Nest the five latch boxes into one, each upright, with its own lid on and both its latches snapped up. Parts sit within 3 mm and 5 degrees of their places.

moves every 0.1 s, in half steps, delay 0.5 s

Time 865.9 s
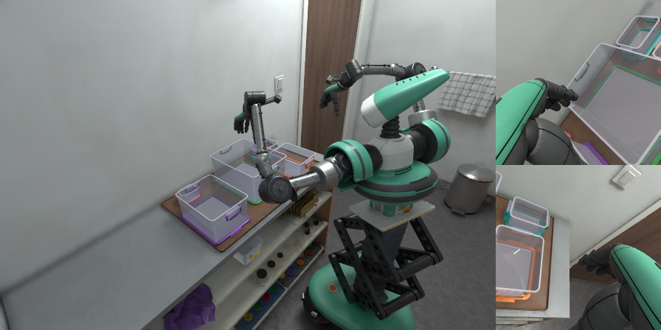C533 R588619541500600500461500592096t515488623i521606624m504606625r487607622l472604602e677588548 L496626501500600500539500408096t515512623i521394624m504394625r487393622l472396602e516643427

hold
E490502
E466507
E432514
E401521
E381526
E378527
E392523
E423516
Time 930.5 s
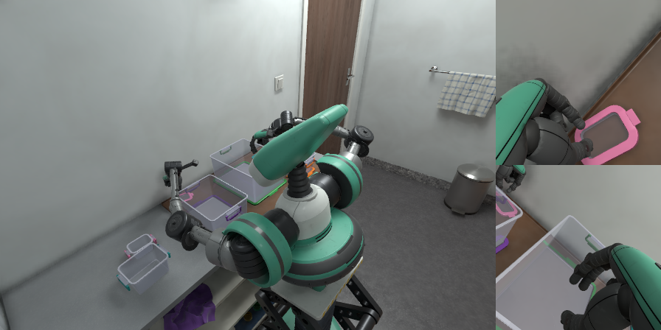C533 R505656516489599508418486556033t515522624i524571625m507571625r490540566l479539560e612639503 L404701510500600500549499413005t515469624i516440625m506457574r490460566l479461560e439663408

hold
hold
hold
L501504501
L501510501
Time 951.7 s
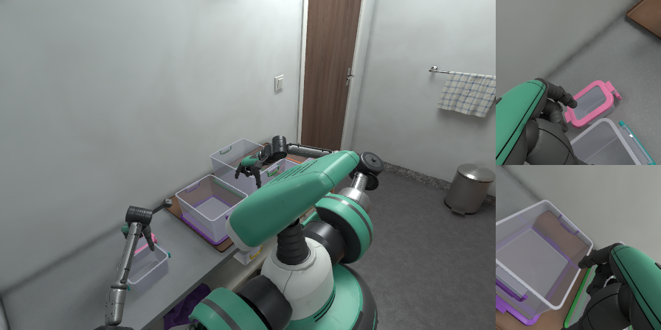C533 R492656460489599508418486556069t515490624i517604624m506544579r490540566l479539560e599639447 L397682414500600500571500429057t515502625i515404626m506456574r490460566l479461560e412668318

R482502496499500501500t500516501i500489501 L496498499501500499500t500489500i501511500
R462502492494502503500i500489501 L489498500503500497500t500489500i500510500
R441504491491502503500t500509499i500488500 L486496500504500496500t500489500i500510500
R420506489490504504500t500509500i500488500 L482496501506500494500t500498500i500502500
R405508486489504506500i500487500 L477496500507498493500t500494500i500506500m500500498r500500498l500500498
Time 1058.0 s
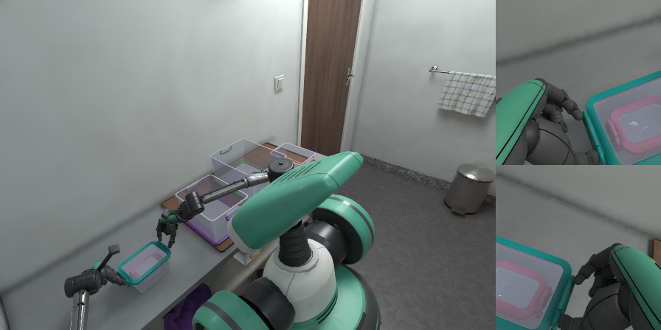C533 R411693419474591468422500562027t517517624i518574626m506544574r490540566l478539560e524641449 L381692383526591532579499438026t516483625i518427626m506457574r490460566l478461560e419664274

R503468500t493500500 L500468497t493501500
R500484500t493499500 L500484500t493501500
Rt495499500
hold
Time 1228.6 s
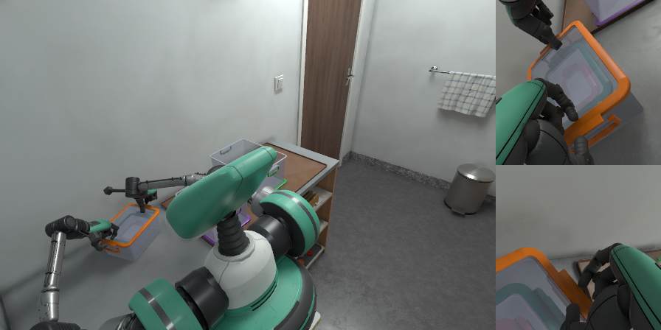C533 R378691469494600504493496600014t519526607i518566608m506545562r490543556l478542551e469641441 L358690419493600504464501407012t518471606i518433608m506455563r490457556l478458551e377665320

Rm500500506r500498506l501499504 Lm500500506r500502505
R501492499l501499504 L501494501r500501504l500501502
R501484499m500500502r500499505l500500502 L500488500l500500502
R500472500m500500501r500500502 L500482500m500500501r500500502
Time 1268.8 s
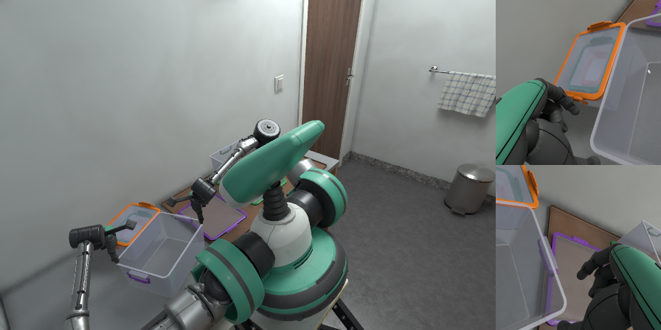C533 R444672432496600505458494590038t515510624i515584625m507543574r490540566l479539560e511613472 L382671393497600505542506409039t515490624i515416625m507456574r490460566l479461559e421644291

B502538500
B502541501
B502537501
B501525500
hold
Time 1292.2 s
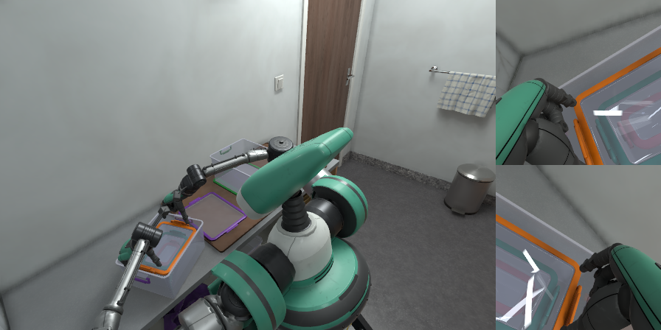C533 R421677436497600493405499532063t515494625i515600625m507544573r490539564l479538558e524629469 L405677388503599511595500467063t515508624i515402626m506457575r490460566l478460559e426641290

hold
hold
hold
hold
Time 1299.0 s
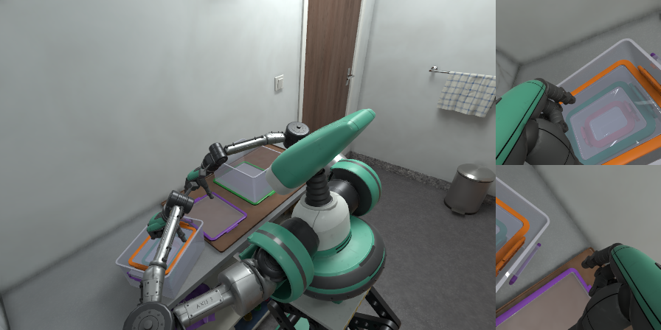C533 R440670459499600499405499531072t515488623i515606624m507544574r490540566l479539559e543625489 L423671407501600505595501468071t515512623i515396624m506457575r490460566l478460559e444639312

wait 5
R501502507t500508501i500497501 L506496506500504500500t500491502i500503501
R504508516t500513502i500492502 L514494512500508500500t500486502i500509501
R505516528t500515500i500489502 L525492523499514501500t500485499i500512501
R506520541t500512495i500488501 L538490536499520501500t500488495i500510500
R509526555500502500500t500511489i500489494 L550490552497524500500t500490489
R510534565t501512484i500491491 L561492563497526500500t501489484i500506491
R506540569t501510487i500490485 L570500569497524500500t501490487i500510484
R502544571500502500500t501508492i501489487 L571510570499522501500t501491492i501511483e476474570
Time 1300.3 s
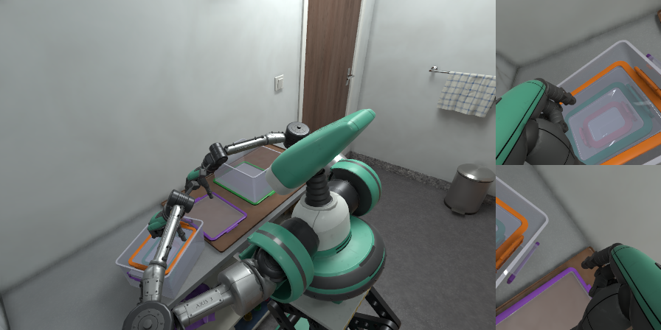C533 R441671461499600499405499531060t515497624i515600625m507544574r490540566l479539559e544626490 L424670409501600505593501464058t515502625i515403626m506457575r490460566l478460559e444638313

R495546569t500504497i501489491 L568524568499518501500t500496497i501509489e479474570
R490548568501502499500t500505499i501497496e497522503 L563538562499516501500t500496499i500503496
R483550563i500498499e493522498 L556558555500512500500i500503499
R475552558501502501500t500501499i500498499e482526493 L552570550500510500500t500499500
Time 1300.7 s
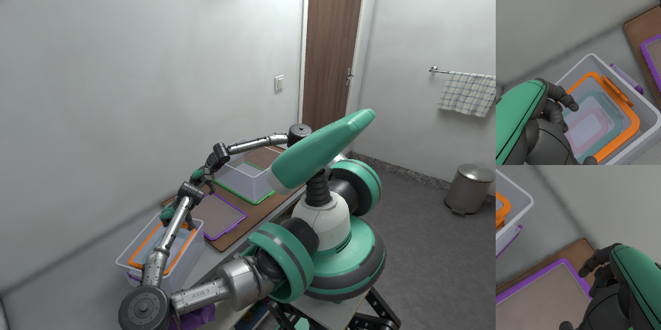C533 R442677473499600499405500532037t516513612i515585619m507544574r490540566l479539559e548631494 L436668420501600502586501449037t516487612i515414622m506457575r490460566l478460559e439634325

R467556552t500501499i501495499m500499498r500500499l500500499 L547580546499510499500t500498499i501504499m500500498r500499498l501500499
R460552545501502501500t500499500i500499500m500499500r500500501l500499500 L546582547500510500500t501500500i500501500m500500499r500499500l501501501
R456552535t500501500i500498500r499500500l500500499 L546584547500508500500t500499500i500502500l501500500
R451548528500502500500t500500501i500501500r500500501l500500501 L546580545500508500500t500501500m500500501r500500501l500500501
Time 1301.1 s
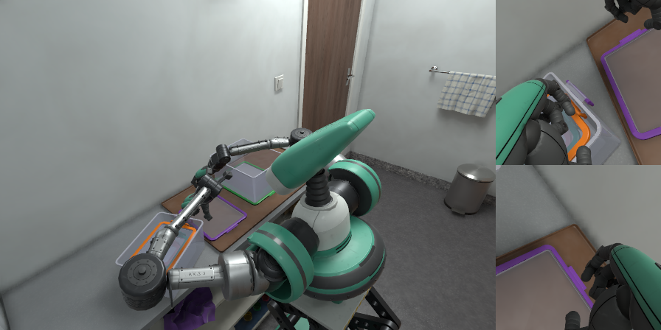C533 R441688488500600499406500533025t516520607i516574608m507544574r490540566l479539559e548636495 L450675434500600501578501438025t516480606i516424608m506457575r490460566l478460559e435630340

R454540519t500501500 L540570539500506500500i500502500
R462532512503502500500i500501500 L533560532501506501500t500499500i500501500
R470522507 L525542523t500499500i500500501e505516537
R480512503501502501500 L517526514501504499500i500499500e507506527
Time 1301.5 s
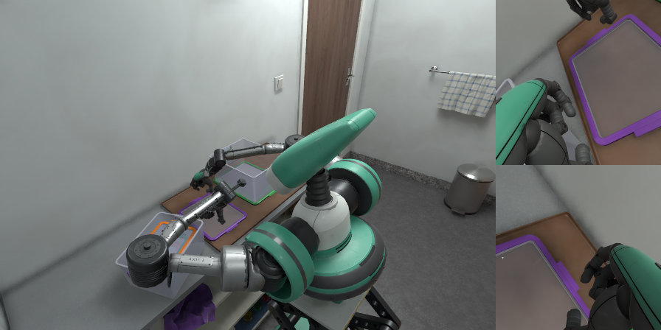C533 R433699499500600499406500534022t516521606i517572607m507543573r490540566l479539559e540644491 L460692444500600500574500432022t517479606i517427607m506456573r490459565l479461559e433634357

R492506500 L507510507500502500500e503502511
L504504501
hold
hold
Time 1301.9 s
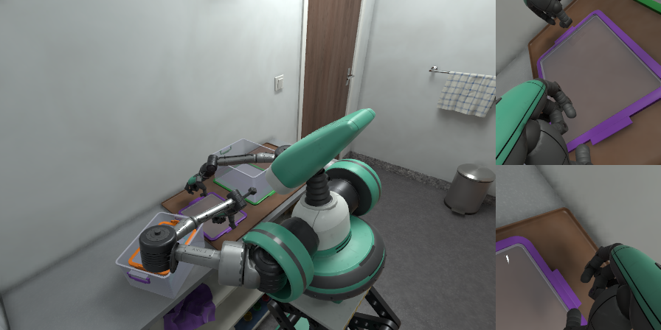C533 R425707503501600500406501535021t516522607i517572607m507543574r490540566l479539560e530650482 L468706452500600500571500429021t516479606i517429607m506456574r490459566l479461560e434640369

R500498500
hold
R500500500
R503504497 L500502503
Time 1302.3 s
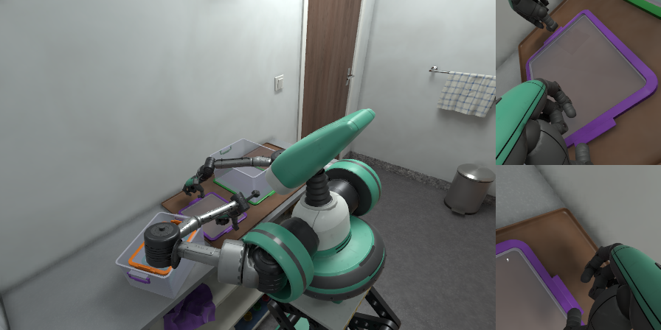C533 R423709503500600500406500535021t516522606i517572607m507543574r490540566l479539560e529650480 L469709454500600500570500428021t516478606i517428607m506456574r490459566l479461560e435641370

R506512497500498500500 L500508506501498499500
R506522497 L501518507
R503530500 L501526507
R497530500 L501526504
R492524500 L500522500
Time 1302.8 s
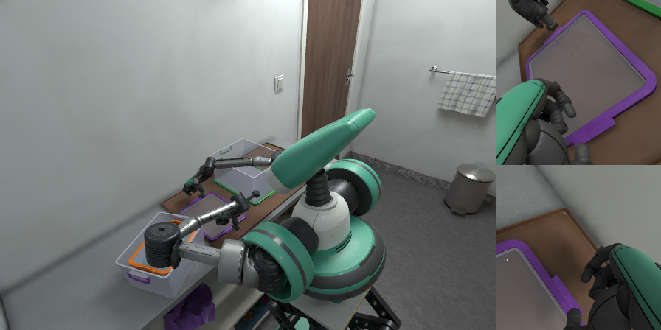C533 R423709503500600500406500535021t516522606i517572607m507543574r490540566l479539560e529650480 L469709454500600500570500428021t516478606i517428607m506456574r490459566l479461560e435641370

R492514500 L499516499
R494508500 L499510499
hold
Li500500501
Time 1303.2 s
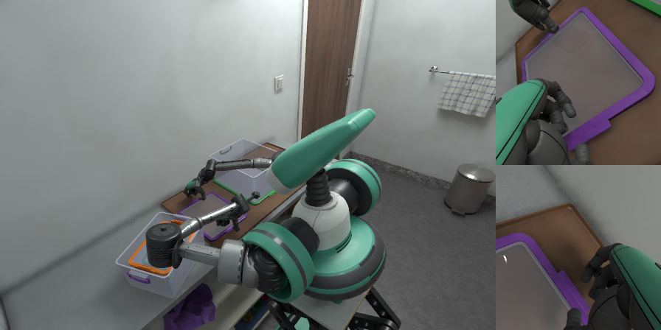C533 R423714503500600500406500535021t516522606i517572607m507543574r490540566l479539560e529653480 L469713455500600500570500429021t516478606i517428607m506456574r490459566l479461560e435644372

hold
hold
R499504501
Rt501499501 Li499499502
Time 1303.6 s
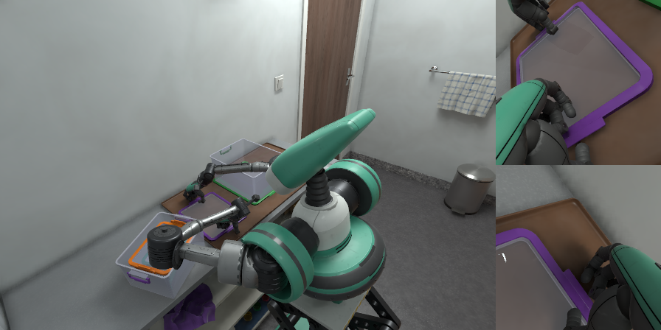C533 R422717503500600500406500535021t516522606i517572607m507543574r490540566l479539560e527655477 L469716455500600501570500429021t516478606i517428607m506456574r490459566l479461560e435645372

R497504500
L501504499
hold
hold
Rt501505500i500495500 Lt501495500i501505501
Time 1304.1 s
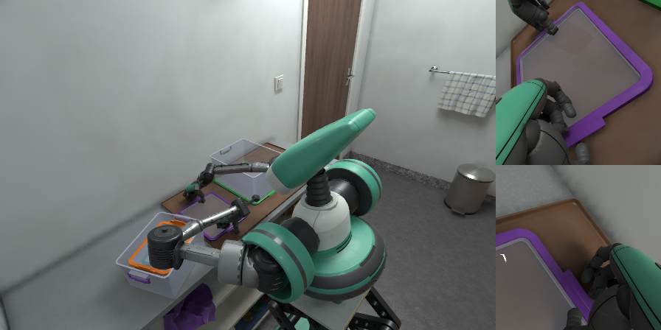C533 R422717503500600500406500535021t516522606i517572607m507543574r490540566l479539560e526655477 L469715455500600501570500429021t516478606i517428607m506456574r490459566l479461560e435645372

hold
hold
Rt500499500i500495500 Li500505500
Li500505500
Ri500495500 Lt500499500
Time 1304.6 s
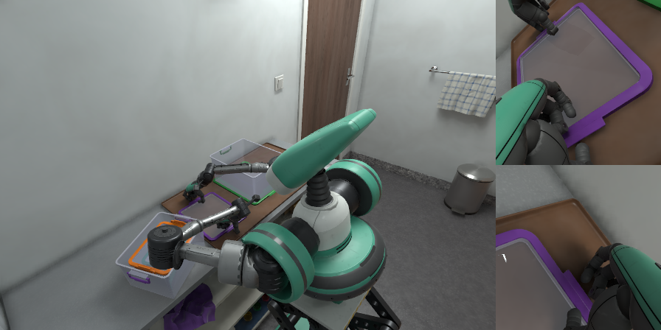C533 R422717503500600500406500535021t516522606i517571607m507543574r490540566l479539560e526655476 L469715455500600501570501429020t517477606i517428607m506456574r490459566l479461560e435645372

Rt500499501i500495501 Lt500497500i500504501
R500504500 Lt500496500i500504501
Rt500501500i500499499l500500499 Lt500499500i500501500
Rt501505499i501497497m500500498r500500498l500500498 Lt500497498i500503498m500500498r500500498l500500498
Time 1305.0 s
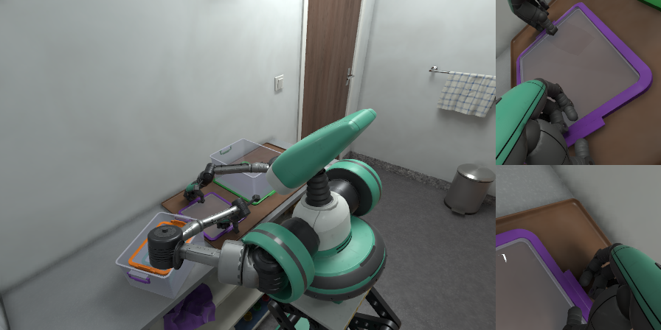C533 R422717503500600500406500535016t516523606i517565607m507543574r490540566l479539560e526655476 L469716455500600501570501429012t517473606i518435607m506456574r490459566l479461560e435645372

Rt501508498i501494496m500500497r500500497l501500497 Lt501494497i501506497m500500497r500500497
Rm500500497 Lm500500497l501500497
Rt499505499m500500497r500500497l501501497 L500502500t500494498i501508497m500500497r500500497
R499502501m500500497r500500497 L500500500m500500497r500500497l501499498
R499498501m500500497l500500498 L500496500m500500497l501499498
R499492501m500500497r500500497l500500498 L500490500m500500497r500500497l500500498
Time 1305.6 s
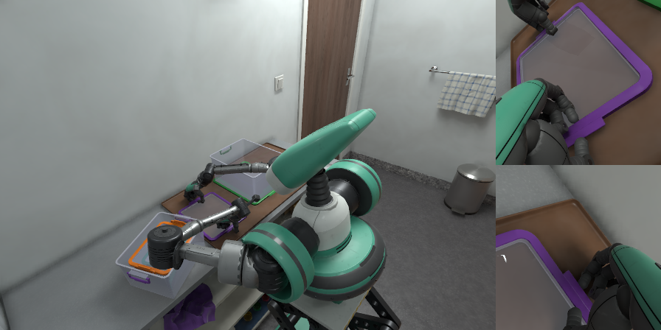C533 R422717503500600500406500535014t517524606i518563608m507543573r490540565l478539559e526655476 L469716455500600501570500429009t517471606i518436607m506456573r490459565l478461559e435645372

R499482501 L500480500i502509496m500500497l500500498
R500470500t498504496m500500497r499500497l500501498 L501470499e499480496
R501464499 L503466497m500500497r500499497l500499498e500476497
R501464501 L501466499
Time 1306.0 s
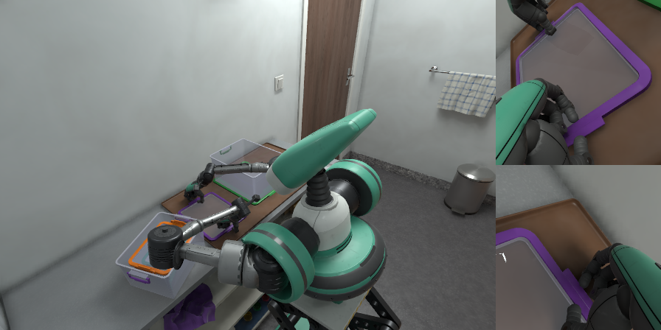C533 R422716503500600500406500535012t518526607i518563608m507543569r491540562l479540555e526655476 L469715455500600501570500429008t517470606i518436608m506456569r490460562l479460556e435645372

R500470503m500501498r500501498l500501498 L500472500
R501478501 L500478500m500499498r500499499l500499498
R500486500 L501488499
Rt497504497m500501499r500502499 L501494499
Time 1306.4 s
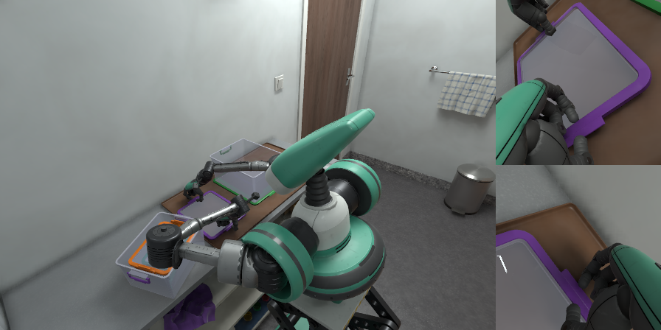C533 R421712503500600500406500535012t518526607i518563607m507543566r490540559l479540553e527652478 L469711455500600500570500429008t518470606i518436608m506456566r490460559l479460554e435641371

Lr499499499
hold
hold
R501488501 L501490499
